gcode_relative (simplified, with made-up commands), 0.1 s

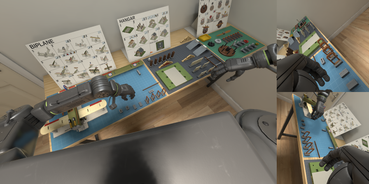R 301 -450 1045, -1 0 -100, 50 87 -1, 50, tips 13 8 104, 20 70 105, 5 70 105, -8 34 55, -18 33 50. L 355 -13 916, -1 1 -100, -29 96 1, 14, tips 13 -26 104, 20 -53 105, 5 -53 105, -8 -33 56, -18 -33 50. Base. Head -12 62. Camera 115 -15 1424, 46 -10 -88, -22 -98 0

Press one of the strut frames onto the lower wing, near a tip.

T1 G91 G1 X0.0 Y0.0 Z0.0 A0.0 B0.0 C0.0 S50.3
T2 G91 G1 X0.4 Y-21.5 Z-1.0 A0.0 B0.0 C-0.3 S14.4
